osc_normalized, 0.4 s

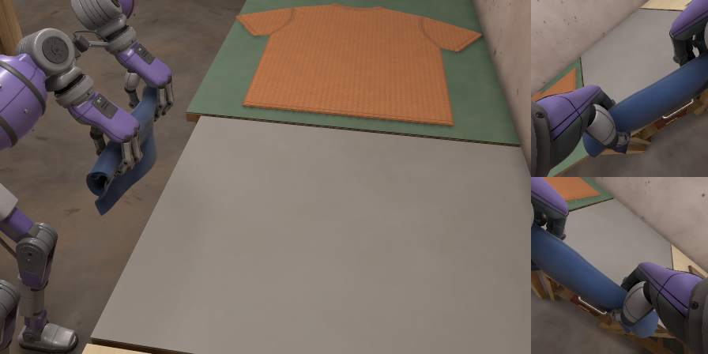R 462 -86 925, -15 0 -99, 99 0 -15, 15, tips 15 28 124, 21 58 125, 4 58 125, -13 54 122. L 460 81 924, -15 0 -99, -99 0 15, 19, tips 15 -27 125, 21 -61 126, 4 -61 125, -13 -54 122. Base. Camera 851 -809 1508, -13 77 -62, 99 17 1

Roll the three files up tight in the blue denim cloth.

[-0.006, 0.001, -0.398, -0.007, 0.049, -0.005, 0.72, 0.000, 0.000, 0.000, 0.000, 0.000, 0.000, 0.000, 0.000, 0.000, 0.000, 0.000, 0.000, 0.002, 0.004, -0.392, -0.001, 0.051, 0.001, 0.91, 0.000, 0.000, 0.000, 0.000, 0.000, 0.000, 0.000, 0.000, 0.000, 0.000, 0.000, 0.000, 0.000, 0.000, 0.000]
